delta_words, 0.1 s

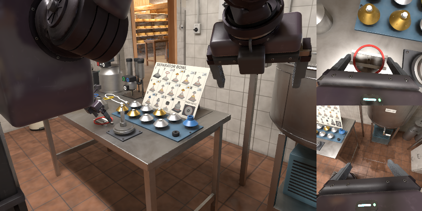R 169 96 380, 36 73 58, 89 -8 -45, 110. L -323 454 1108, 31 87 38, 77 1 -64, 110. Base. Camera 1250, -1 34 94, 100 4 0

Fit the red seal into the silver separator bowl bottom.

R right 0 L down 9 tipaway 0 B500500500
